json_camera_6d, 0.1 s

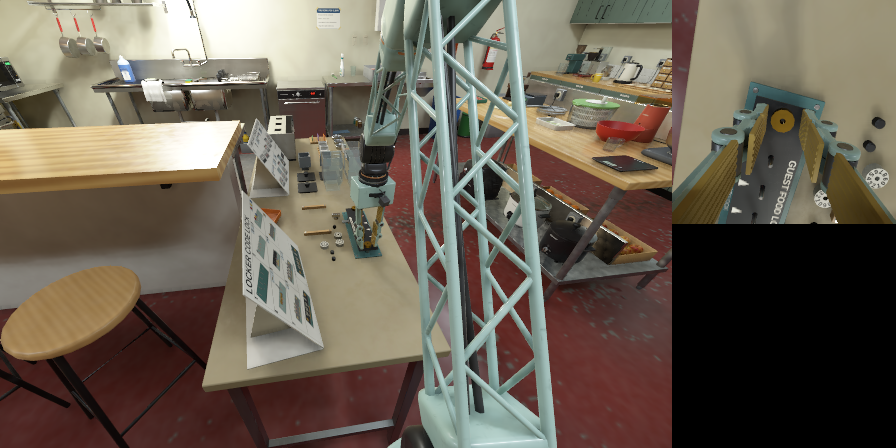R 113 58 976, 0 81 59, -96 16 -22, 39. Base. Head -31 36. Camera 680, 0 -81 -59
{"arm": {"position": [0.113, 0.058, 0.976], "rotation": [0.271, 0.564, -0.780, -0.963, 0.158, -0.220], "gripper": 0.039}, "base": [0.000, 0.000, 0.000], "head": [-0.538, 0.628]}

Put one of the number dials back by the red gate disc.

{"arm": {"position": [0.113, 0.058, 0.976], "rotation": [0.271, 0.564, -0.780, -0.963, 0.157, -0.220], "gripper": 0.039}, "base": [0.000, 0.000, -0.001], "head": [-0.538, 0.629]}
